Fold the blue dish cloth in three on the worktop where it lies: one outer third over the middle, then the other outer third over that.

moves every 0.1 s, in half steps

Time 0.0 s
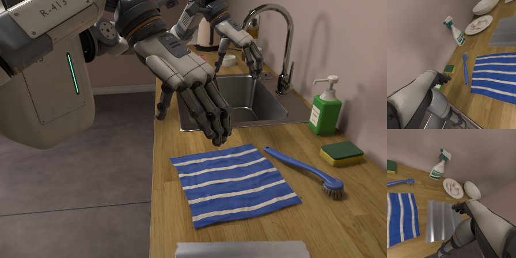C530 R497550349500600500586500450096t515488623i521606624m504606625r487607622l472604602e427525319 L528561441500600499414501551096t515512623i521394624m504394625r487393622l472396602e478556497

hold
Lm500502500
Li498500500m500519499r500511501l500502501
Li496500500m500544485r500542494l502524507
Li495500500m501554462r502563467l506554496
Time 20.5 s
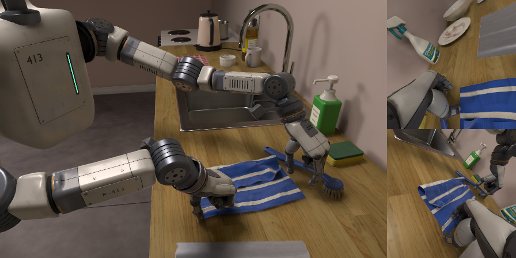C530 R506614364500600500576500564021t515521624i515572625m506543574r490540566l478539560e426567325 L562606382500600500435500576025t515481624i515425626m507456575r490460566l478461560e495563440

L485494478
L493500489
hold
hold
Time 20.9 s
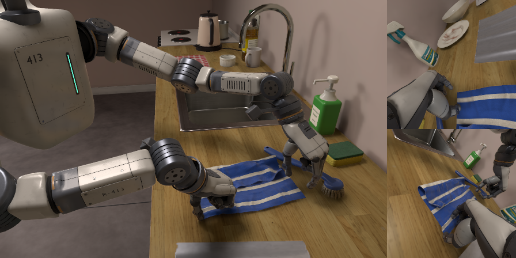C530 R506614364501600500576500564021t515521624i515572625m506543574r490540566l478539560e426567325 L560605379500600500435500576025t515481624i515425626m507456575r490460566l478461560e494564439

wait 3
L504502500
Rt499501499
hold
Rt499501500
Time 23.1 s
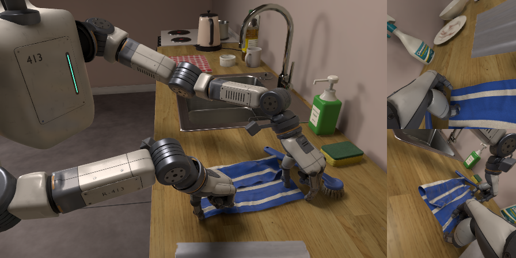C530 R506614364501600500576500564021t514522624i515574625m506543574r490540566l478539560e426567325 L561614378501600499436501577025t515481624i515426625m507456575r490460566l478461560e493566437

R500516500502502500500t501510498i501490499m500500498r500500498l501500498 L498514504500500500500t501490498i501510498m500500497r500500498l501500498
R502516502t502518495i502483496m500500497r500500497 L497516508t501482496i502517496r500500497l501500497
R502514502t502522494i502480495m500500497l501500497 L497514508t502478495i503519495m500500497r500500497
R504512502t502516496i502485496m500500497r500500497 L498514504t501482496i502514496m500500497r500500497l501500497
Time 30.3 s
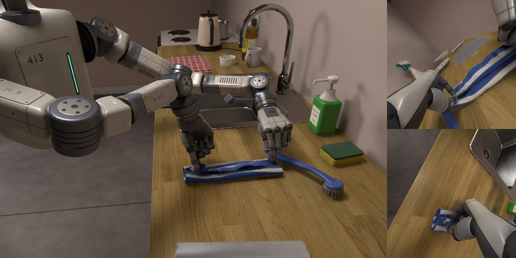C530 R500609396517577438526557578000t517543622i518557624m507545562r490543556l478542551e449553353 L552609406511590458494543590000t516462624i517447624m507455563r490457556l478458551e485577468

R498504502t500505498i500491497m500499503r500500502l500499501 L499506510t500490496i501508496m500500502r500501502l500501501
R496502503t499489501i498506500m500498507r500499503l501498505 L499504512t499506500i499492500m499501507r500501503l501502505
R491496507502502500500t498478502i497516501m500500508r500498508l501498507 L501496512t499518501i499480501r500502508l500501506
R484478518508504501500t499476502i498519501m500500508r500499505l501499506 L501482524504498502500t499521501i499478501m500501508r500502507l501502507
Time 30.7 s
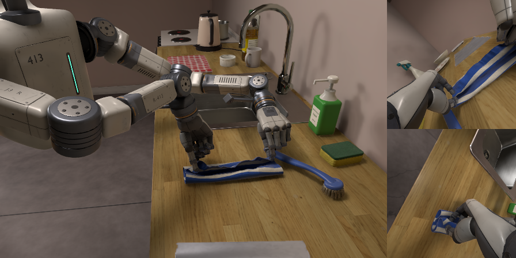C530 R499610397517577438527557578005t516533623i516563624m507543569r490541560l479540555e449554353 L552610408511590458494543590005t516467624i516439624m506456568r490458560l478460555e485577469

R478460528514506500500t499486501i499512501 L499466538509494505500t499514501i499486501l501501504
R477448525520508500500r500500502l500500502e497482477 L502452536517490508500t500505500r500500502l501501503
R478440515526510501500e496470467 L505444525521486511500m500500502r500500502
R479438504530510502500r500500502e490462452 L511440511523484511500
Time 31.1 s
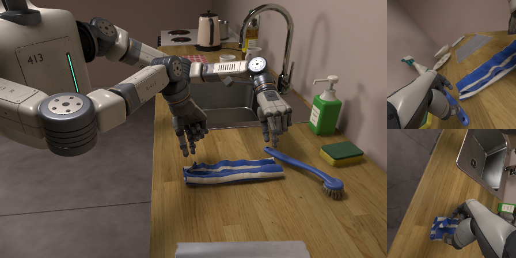C530 R494599403513585450531544584025t515519624i515575625m507544574r490541564l479539559e448549348 L552600415509595469485532594025t515481624i515425625m507457574r490460566l479461560e486572475

R481436494530510502500r500500502e484456446 L514438504525484511500i500501500
R483440488528510503500r500499501e482470451 L516440498523486509500
R486448484524508505500e481486459 L519448496521488509500
R488462484518506504500 L515462494517490506500
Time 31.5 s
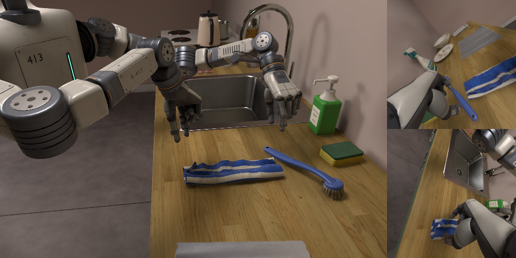C530 R490588402510594466536528589025t515519624i515575625m507544574r490540566l479539559e444543338 L555589416505599485474516595025t515481624i515426625m507457574r490460566l479461560e492562472

R491476489514506502500 L511474495512492503500
R497486494 L506486499
R500496498
L500502500500500500500
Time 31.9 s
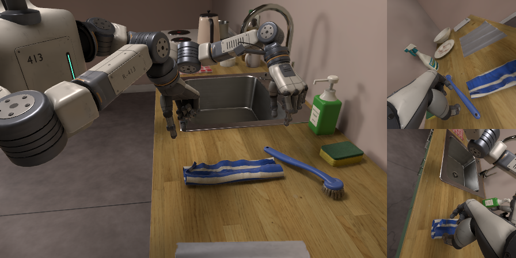C530 R488583400508596474539521590025t515519624i515575625m507544574r490540566l479539559e442543334 L556584416502600492469508595024t515481624i515426625m507457574r490460566l479461560e494559469

hold
R502502500 L500500498
R516512502504500502500
R534528504508500503500
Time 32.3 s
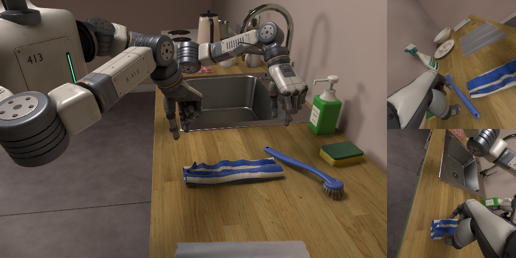C530 R491585400506597476539520590025t515519624i515575625m507544574r490540566l479539559e443544335 L556584416502600492469508595024t515481624i515426625m507457574r490460566l479461560e494559469

R551544508512500503500
R563558512516500504500
R561570512518500504500
R551578512518498504500e508536533
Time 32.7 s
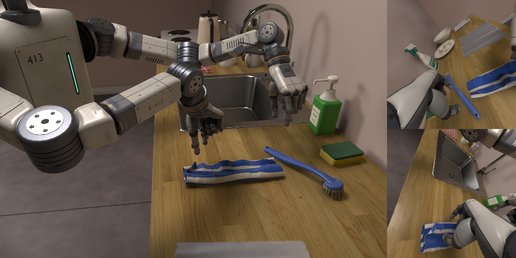C530 R503598403503599487538511592025t515519624i515575625m507544574r490540566l479539559e445552341 L556584416502600492469508595024t515481624i515426625m507457574r490460566l479461560e494559469

R535570512514498502500e505522525
R519556510510500501500e502516516
R495536509e496512500
R475522509
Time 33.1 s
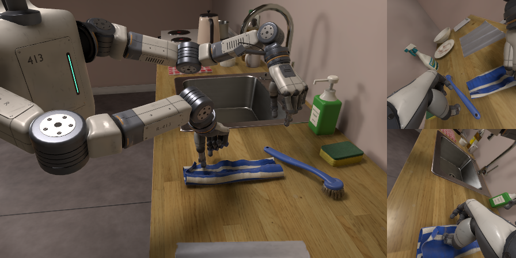C530 R505609405502600493537506593025t515519624i515575625m507544574r490540566l479539559e446556345 L556584416502600492469508595024t515481624i515426625m507457574r490460566l479461560e494559469

R467512508502500498500
R465508508
R465504510
R465502510
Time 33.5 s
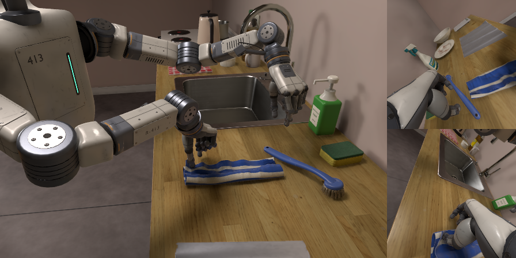C530 R498611407502600494538505593025t515519624i515575625m507544574r490540566l479539559e443558340 L556584416502600492469508595024t515481624i515426625m507457574r490460566l479461560e494559469

R463500510
R465496510
R469478506
R473456503
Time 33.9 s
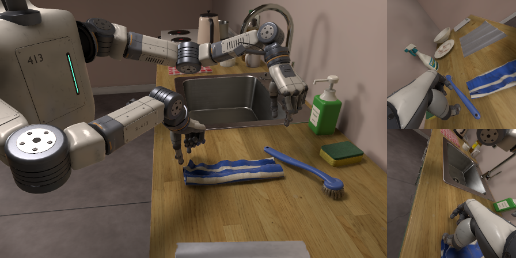C530 R490607409502600494538505593025t515519624i515575625m507544574r490540566l479539559e441558337 L556584416502600492469508595024t515481624i515426625m507457574r490460566l479461560e494559469

R477436493e499460478
R476424485
R479418475
R485422472
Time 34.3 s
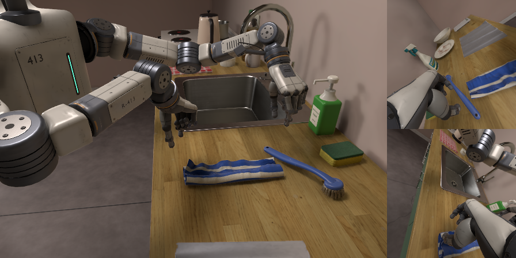C530 R486591405503600494538505593025t515519624i515575625m507544574r490540566l479539559e439549331 L556584416502600492469508595024t515481624i515426625m507457574r490460566l479461560e494559469

R491440477
R494462483
R497482492
hold
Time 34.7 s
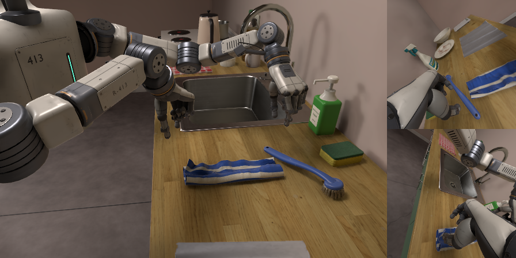C530 R484583402502600494538505593025t515519624i515575625m507544574r490540566l479539559e438545328 L556584416502600492469508595024t515481624i515426625m507457574r490460566l479461560e494559469

hold
hold
R516512500502500502500
R534524502504500502500
R552540504508500503500
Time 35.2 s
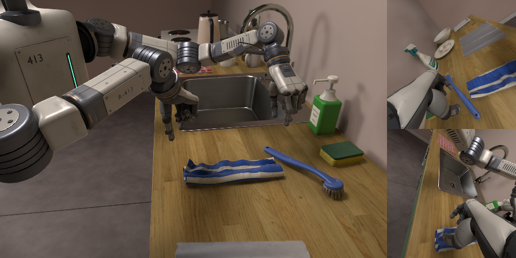C530 R487585402501600495537504593025t515519624i515575625m507544574r490540566l479539559e439547330 L556584416502600492469508595024t515481624i515426625m507457574r490460566l479461560e494559469

R562550506510500501500
R558562507510502501500
R545570510510502501500
R525566513506500501500
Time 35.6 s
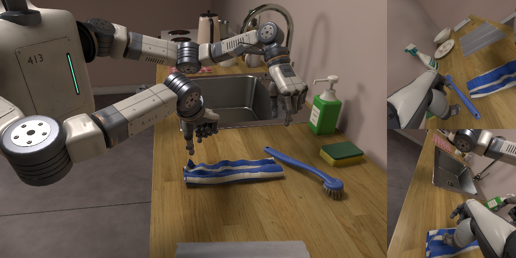C530 R500599404499600503538498592025t515519624i515575625m507544574r490540566l479539559e442555337 L556584416502600492469508595024t515481624i515426625m507457574r490460566l479461560e494559469

R504554515
R486536516e496514501
R477524519e495508495
R480522518e494510497
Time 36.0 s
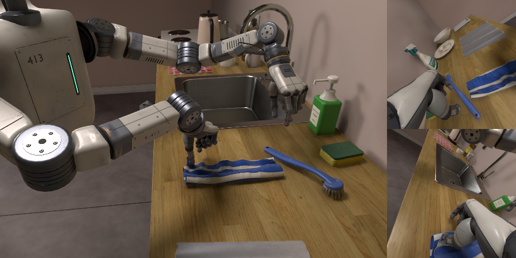C530 R498608408499600503538497593025t515519624i515575625m507544574r490540566l479539559e441560339 L556584416502600492469508595024t515481624i515426625m507457574r490460566l479461560e494559469

R484524512e494512499
R491522507
R494518503
R496510501
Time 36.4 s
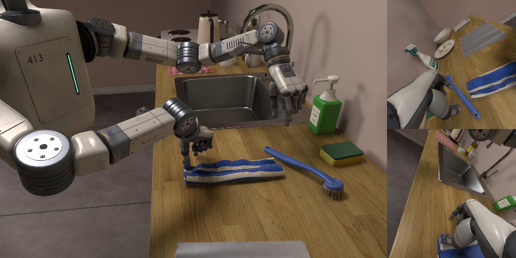C530 R496613410499600503538497593025t515519624i515575625m507544574r490540566l479539559e441562339 L556584416502600492469508595024t515481624i515426625m507457574r490460566l479461560e494559469

R496504503
R493502505
R491496507
R489480505
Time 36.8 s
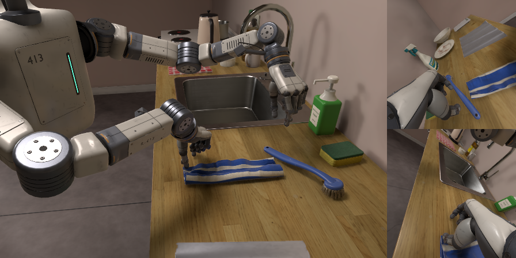C530 R494613411499600504538497592025t515519624i515575625m507544574r490540566l479539559e440562339 L556584416502600492469508595024t515481624i515426625m507457574r490460566l479461560e494559469

R490462503
R486444496
R481432490
R476428483
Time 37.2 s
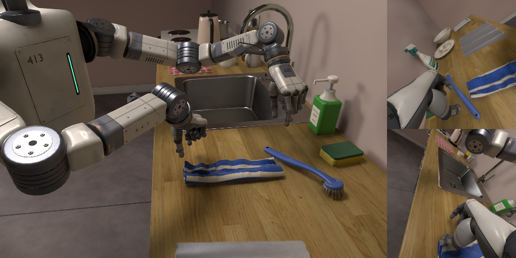C530 R491602410500600503538497593025t515519624i515575625m507544574r490540566l479539559e440557335 L556584416502600492469508595024t515481624i515426625m507457574r490460566l479461560e494559469

R473428477
R473434475e486462466
R477444475
R482454480
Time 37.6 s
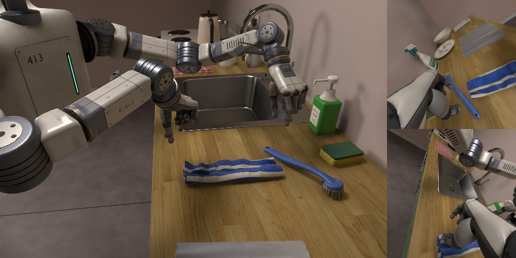C530 R485587405500600503538497593025t515519624i515575625m507544574r490540566l479539559e437550328 L556584416502600492469508595024t515481624i515426625m507457574r490460566l479461560e494559469

R486468486
R493484493
R498496498
hold
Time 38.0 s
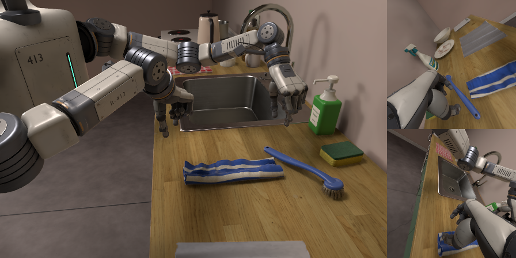C530 R483583403499600503538497593025t515519624i515575625m507544574r490540566l479539559e436548327 L556584416502600492469508595024t515481624i515426625m507457574r490460566l479461560e494559469

hold
hold
hold
hold
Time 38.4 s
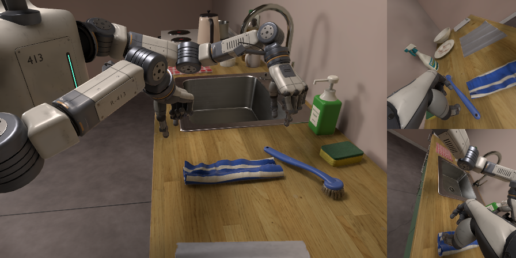C530 R483583403499600503538497593025t515519624i515575625m507544574r490540566l479539559e436548327 L556584416502600492469508595024t515481624i515426625m507457574r490460566l479461560e494559469

hold
hold
hold
hold
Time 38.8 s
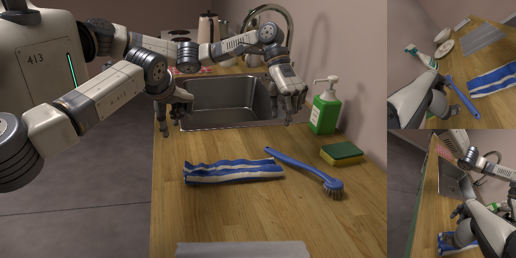C530 R483583403499600503538497593025t515519624i515575625m507544574r490540566l479539559e436548327 L556584416502600492469508595024t515481624i515426625m507457574r490460566l479461560e494559469

done
